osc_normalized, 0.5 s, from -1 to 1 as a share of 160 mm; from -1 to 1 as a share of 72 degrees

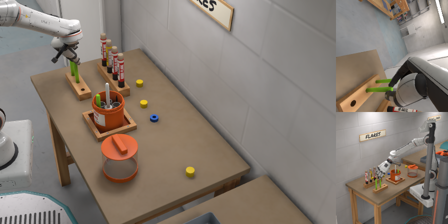R 370 443 156, 38 29 -88, -61 79 0, 1, tips 21 51 177, 22 85 178, 9 62 105, -14 57 93, -30 56 84. Camera 409 -1142 1192, 18 74 -65, 98 -20 5

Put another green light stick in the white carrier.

[0.034, -0.066, 0.495, 0.000, 0.001, -0.096, 1.00, 0.003, 0.029, -0.009, 0.004, -0.025, -0.003, 0.001, 0.001, -0.044, 0.001, 0.002, -0.040, 0.001, 0.009, -0.033]
